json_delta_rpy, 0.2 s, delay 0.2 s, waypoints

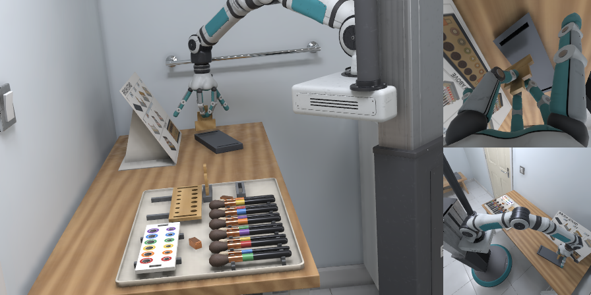R 756 -2 109, 1 4 -100, -92 38 0, 3, tips 0 -9 145, 100 -32 140, 6 9 146, -6 9 146, -100 -33 140. Base. Camera -885 1477 571, 70 -66 -26, -70 -71 -10

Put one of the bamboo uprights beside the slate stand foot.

{"arm": {"position": {"x": 39.8, "y": -42.3, "z": -14.0}, "rotation": {"roll": 0.0, "pitch": -0.1, "yaw": -2.3}, "grip": 0.16, "thumb": {"thumb_x": 0.0, "thumb_y": 31.1, "thumb_z": -26.1}, "index": {"index_x": -0.2, "index_y": 0.1, "index_z": 0.4}, "middle": {"middle_x": -17.0, "middle_y": -24.1, "middle_z": -24.0}, "ring": {"ring_x": 16.9, "ring_y": -24.3, "ring_z": -23.8}, "little": {"little_x": 0.2, "little_y": 0.1, "little_z": 0.4}}}
